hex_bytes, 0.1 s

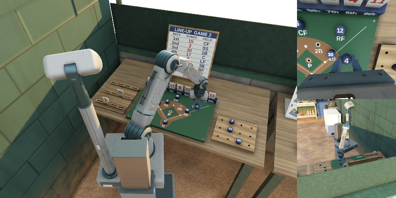R 269 1102 994, 1 100 0, 96 -1 -28, 30. Base. Camera 1990, -4 71 70, 100 5 0

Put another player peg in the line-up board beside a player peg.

8616DA7FD800800800D0C800800800
